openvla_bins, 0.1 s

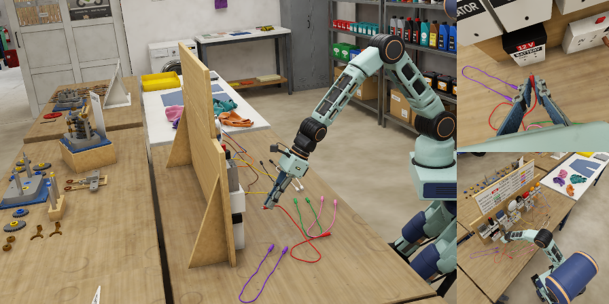R 141 167 1619, -48 86 20, -19 -32 93, 10. Base. Camera 855, -10 -93 -34

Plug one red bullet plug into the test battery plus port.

121 139 133 128 128 128 0 128 128 128
